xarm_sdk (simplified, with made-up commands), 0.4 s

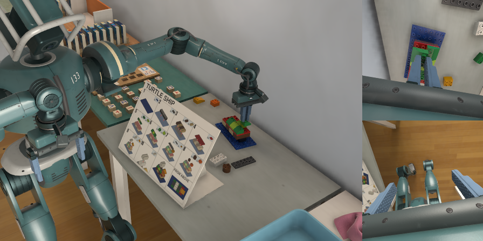R 330 -124 1112, 0 0 -100, 0 -100 0, 110. L 305 680 875, 0 0 -100, -35 -94 0, 9. Base. Camera 1105 -446 1795, -59 57 -57, 69 73 1
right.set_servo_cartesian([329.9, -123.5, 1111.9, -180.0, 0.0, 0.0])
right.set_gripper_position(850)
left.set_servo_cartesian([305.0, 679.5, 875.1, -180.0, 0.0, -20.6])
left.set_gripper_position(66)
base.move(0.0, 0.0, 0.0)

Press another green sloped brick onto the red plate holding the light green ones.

right.set_servo_cartesian([329.9, -123.6, 1111.9, -180.0, 0.0, 0.0])
left.set_servo_cartesian([305.8, 679.4, 872.8, -179.9, 0.0, -20.8])
left.set_gripper_position(4)
